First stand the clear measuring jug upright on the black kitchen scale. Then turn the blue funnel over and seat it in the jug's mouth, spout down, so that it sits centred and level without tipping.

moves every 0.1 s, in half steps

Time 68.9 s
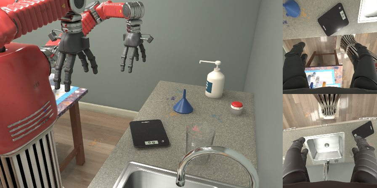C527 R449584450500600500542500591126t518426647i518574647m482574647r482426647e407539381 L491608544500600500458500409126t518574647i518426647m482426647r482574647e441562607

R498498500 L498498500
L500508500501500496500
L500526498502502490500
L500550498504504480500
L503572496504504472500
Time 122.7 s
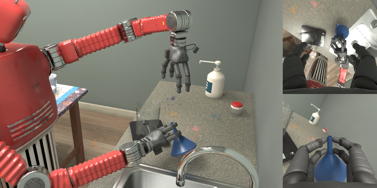C527 R533657485573500568556442441010t518487645i518513645m482514646r482485646e415659412 L533608495500600500535500406121t518568647i518432647m482431646r482569647e486572558

R497470504444500447500
R497470504444498445500
R499472504444498445500
R499474506444500445500
R497478505444500445500
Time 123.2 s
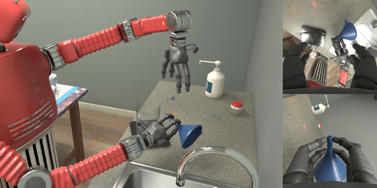C527 R533650486573500569512401488010t518487645i518513645m482514646r482485646e416657410 L533608495500600500535500406121t518568647i518432647m482431646r482569647e486572558

R497480505444500445500e509488488
R496482507444500445500
R498484510442498445500
R496488509442498445500
R496488509444500445500
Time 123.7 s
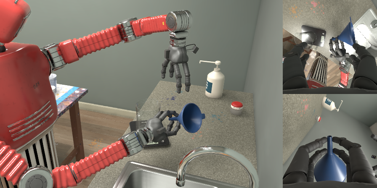C527 R533647488572500570468411533010t518487645i518513645m482514646r482485646e418654408 L533608495500600500535500406121t518568647i518432647m482431646r482569647e486572558

R496490509444500445500
R498490510444498445500
R497494514444498445500
R497496516446498446500
R496498520449498449500
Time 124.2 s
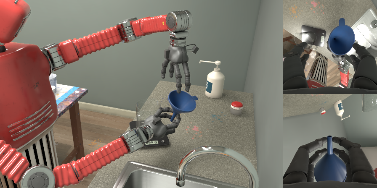C527 R533645491571500570433468567010t518487645i518513645m482514646r482485646e420653408 L533608495500600500535500406121t518568647i518432647m482431646r482569647e486572558

R496500520454498456500e507494504
R494500517466500466500e506494501
R496500509476500477500
R497500505
R498498502497500495500
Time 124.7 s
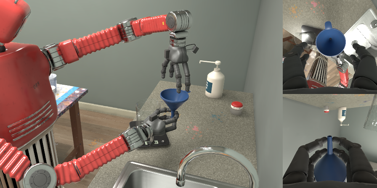C527 R532646494571500571429500571010t518487645i518513645m482514646r482485646e421652409 L533608495500600500535500406121t518568647i518432647m482431646r482569647e486572558

hold
R498496502500500500500
R498496502
hold
Ri500488495r500515493 L498500502
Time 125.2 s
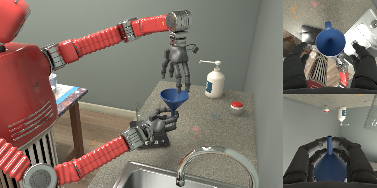C527 R532646494571500571429500571010t518487645i518513645m482514646r482485646e421652409 L533608495500600500535500406121t518568647i518432647m482431646r482569647e486572558

L498514500
L498530500
L498540500
L498540500t500499500i500501500m500502501r500499500
L496536499t500495500i500504500m500506501r500496500
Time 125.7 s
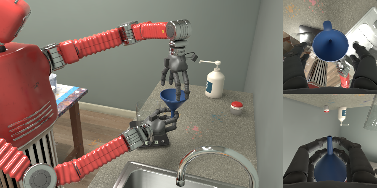C527 R532646494571500571429500571010t518487645i518513645m482514646r482486645e421652409 L533617495500600500535500406120t518568647i518432647m482432647r482569647e486576560

L498528500m500505500
L498516502i500504500m500504500r500496500
Lt500498500i500503500m500502500r500496500
Lt500501500i500500499r500501500
Lt500498501i500506501m500507501r500495501
Lt500501500i500500499m500500499r500500499
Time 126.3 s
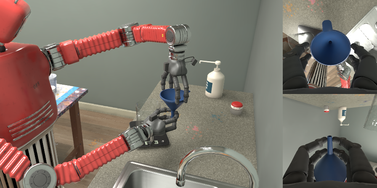C527 R532646494571500571429500571010t518487645i518513645m482514646r482486645e421652409 L532620495500600500535500406110t518564647i518438647m482438647r482564647e487578561

Lt500497500i500503500m500503500r500497500
Lt500496499i500503499m500503499r500503499
Li500505500
Lt500501500i500501500m500504500
Lt500497501i500504501r500495501
Lt500493502i500510502m500509502r500488502
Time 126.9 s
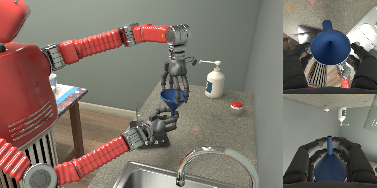C527 R532646494571500571429500571010t518487645i518513645m482514646r482486645e421652409 L532620495500600500535501406105t518562647i518441647m482442646r482563647e487578561

Lt500488501i500516501m500514501r500482502
Li500515501r500485502
Lm500514501
hold
Li500514501
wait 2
Rt500504499i500494498m500492498r500507498 Lt500494501i500511501m500510501r500490501
Rt500499500i500499500m500499500r500501500 Lt500495501i500510501m500508501r500492501
Ri500501500m500501500r500499500 Lt500496501i500508501m500506501r500494501
Li500507501m500505501r500495501
Rt500500499i500501500m500501500r500500499 Lt500496501i500506501
Rt500499500i500501500m500501500r500499500 Lm500505501r500495501
Rt500499500r500499500 Li500506501
Lr500496501
hold
Rt500499500i500501500 Lt500496500m500505500
Rt500498500i500502500m500501500
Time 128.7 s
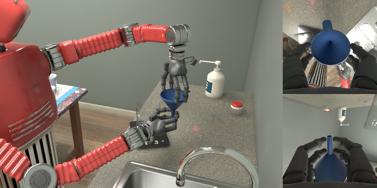C527 R532646494571500571429500571016t518484646i518516646m482517646r482483646e421652409 L532620495500600500535500406103t518561647i518442647m482443647r482561647e486578561

R493496494t500495500i500505500m500504500r500496500
R482496486t500492501i500508501m500508501r500492501 Li500505501m500504501
R468498469t500489501i500511501m500511501r500489501 L492496509
R451498453t500488501i500512501m500512501r500488501 L483492523
R439496440t500491500i500510500m500510500r500490500 L468486544
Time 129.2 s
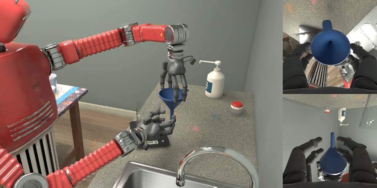C527 R525646486571500571429500571041t518471647i518528647m482528647r482472647e417654401 L531620498500600500535501406103t518560647i518442647m482443647r482561647e486578563

R430494434 L453482568
R430496436 L443482586
R433496441t500499500r500499500 L438484593
R447496452 L438492593
R462496466 L438502593
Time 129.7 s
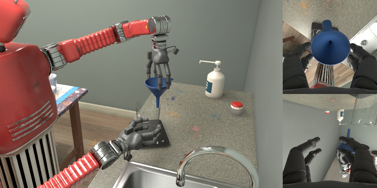C527 R509646471571500571429500571049t518467646i518533647m482533647r482467646e401661386 L516617520500600500535500406103t518560647i518442647m482443647r482561647e475581584

R479496481e482502480 L444524584
R491496494e493500492 L455554570
Re498500498 L470582545
R500498498 L485602521
L495598505
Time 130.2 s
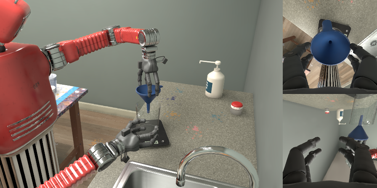C527 R507646469571500571429500571049t518467646i518533647m482533647r482467646e399661383 L507636533500600500535500406103t518560647i518442647m482443647r482561647e462590600

L498586500
L500562500
L498540500
L498524500
L498520500e496500501
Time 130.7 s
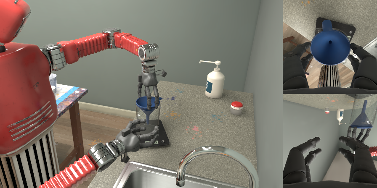C527 R507646469571500571429500571049t518467646i518533647m482533647r482467646e399661383 L507649533500600500535501406103t518560647i518442647m482443647r482561647e461593601

L500514500e498498502
Le498496502
L498502502
hold
hold
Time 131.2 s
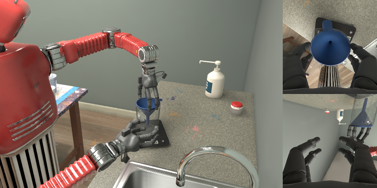C527 R507646469571500571429500571049t518467646i518533647m482533647r482467646e399661383 L508651533500600500535500406103t518561647i518442647m482443647r482561647e461593601

L498498502t500498500i500503500m500502500r500498500
L498496502t500499500i500499500m500499500r500499500
Lt500501500r500501500
Li500499500m500499500
Lt500501500i500499500m500499500r500501500
